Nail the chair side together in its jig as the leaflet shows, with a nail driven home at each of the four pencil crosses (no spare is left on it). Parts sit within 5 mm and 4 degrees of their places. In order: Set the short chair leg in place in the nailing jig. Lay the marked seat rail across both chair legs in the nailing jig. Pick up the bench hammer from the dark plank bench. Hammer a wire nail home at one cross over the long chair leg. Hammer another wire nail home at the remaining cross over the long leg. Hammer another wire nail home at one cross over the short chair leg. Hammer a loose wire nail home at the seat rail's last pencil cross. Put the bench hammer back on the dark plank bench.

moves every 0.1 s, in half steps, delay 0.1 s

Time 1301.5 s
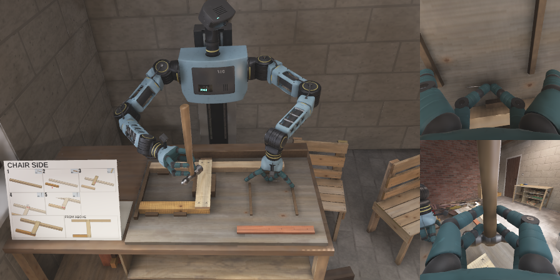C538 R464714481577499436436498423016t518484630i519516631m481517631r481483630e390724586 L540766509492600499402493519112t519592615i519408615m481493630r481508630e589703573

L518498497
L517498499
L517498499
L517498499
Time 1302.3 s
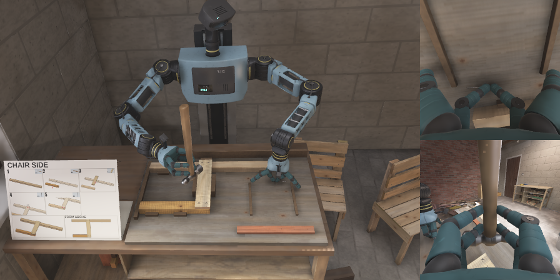C538 R464714481577499436436498423016t519484630i519516631m481517631r481483630e390724586 L547765508492600499402492519112t519592615i519408615m481493630r481508630e590703574

hold
hold
L498498506492498501500
L499496507485494503500
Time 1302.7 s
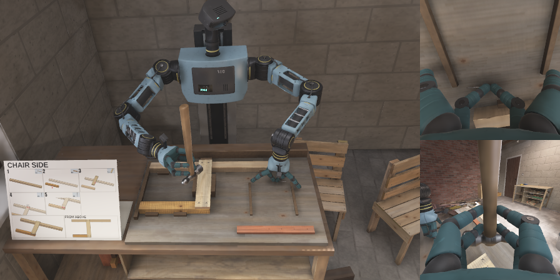C538 R464714481577499436436498423016t519484630i519516631m481517631r481483630e390724586 L546765508492600499402493519112t519592615i519408615m481493630r481508630e591703574

L503496508483494501500
L506496505487496502500
L510498503
L514498502
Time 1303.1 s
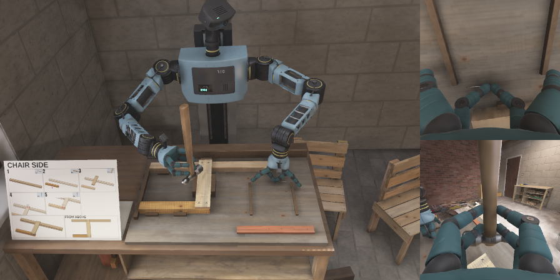C538 R465714481577499436436498423016t519484630i519516631m481517631r481483630e390724586 L547765508491599490402493517112t519592615i519408615m481493630r481508630e594703577

L517498499
L520498498
L518498500
L517498502
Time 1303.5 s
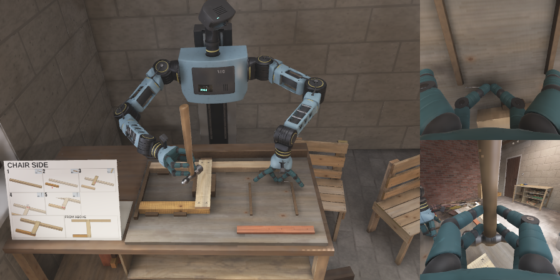C538 R464714481577499436436498423016t519484630i519516631m481517631r481483630e390724586 L550765508491599489402493517112t519592615i519408615m481493630r481508630e596703578

L511498502
hold
hold
hold
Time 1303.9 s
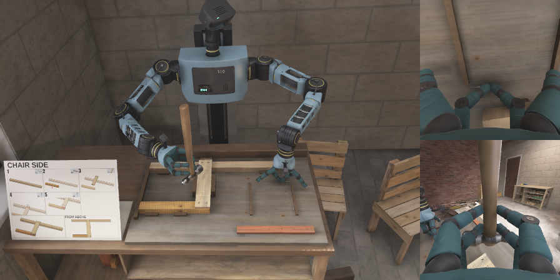C538 R465714481577499436436498423016t519484630i519516631m481517631r481483630e390724586 L552765507491599489402493517112t519592615i519408615m481493630r481508630e597703579

hold
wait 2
L500498503500498500500
L500498503500496500500
L506498502
